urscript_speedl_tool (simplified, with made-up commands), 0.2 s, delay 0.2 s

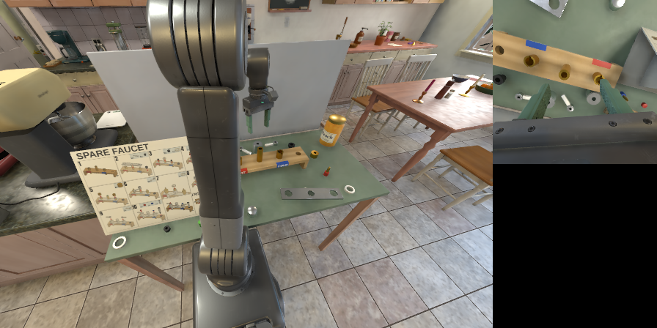R 49 369 570, 5 100 -8, -83 0 -56, 72. Base. Head -14 46. Camera 662, 0 72 70, 100 0 0

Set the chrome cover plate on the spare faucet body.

speedl(in_tool([0.163, -0.065, 0.140, 0.02, -0.06, -0.71]), a=5)
rq_move(88)
set_base([0.000, 0.000, 0.00])
set_head([0.00, 0.00])
